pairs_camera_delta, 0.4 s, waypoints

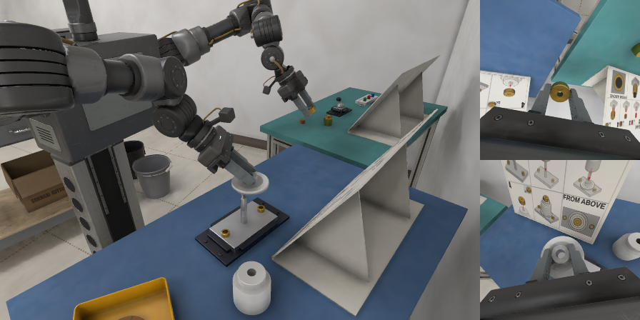R 21 32 651, 74 61 28, -9 50 -86, 33. L 231 -170 963, 61 75 26, 51 -63 59, 35. Base. Camera 510, -3 -86 -50

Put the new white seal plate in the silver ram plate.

R: position x=-16 y=+8 z=-9 rotation rx=+0.0 ry=+0.7 rz=+1.1 grip=-33 | L: position x=+0 y=+0 z=+0 rotation rx=+0.0 ry=+0.0 rz=-0.1 grip=-35
